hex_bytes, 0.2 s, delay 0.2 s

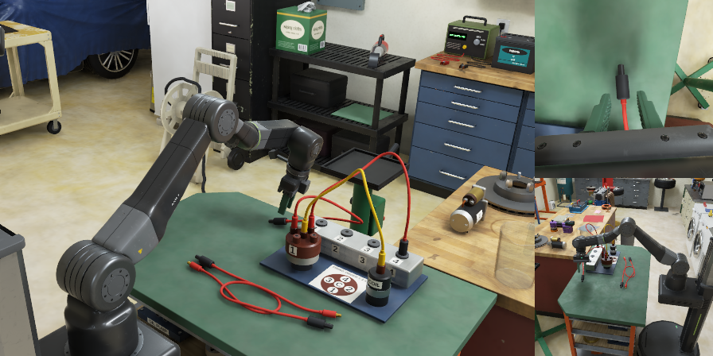R 74 836 1545, -23 97 12, 44 -1 90, 35. Base. Camera 904, 1 43 90, 100 -2 0

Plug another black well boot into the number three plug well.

8067F684E81A821807AE0800800800
